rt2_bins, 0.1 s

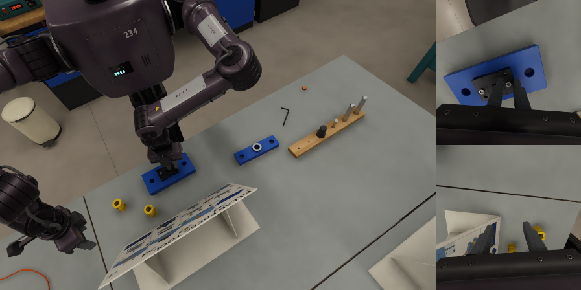R 479 -314 167, 0 0 -100, -95 -30 0, 52. L 312 -23 54, 0 0 -100, 32 95 0, 17. Base. Camera 792 17 856, -51 16 -85, 42 90 -9

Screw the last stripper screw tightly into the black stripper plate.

0 128 128 128 128 128 128 135 128 128 129 128 128 170 216 128 128 128
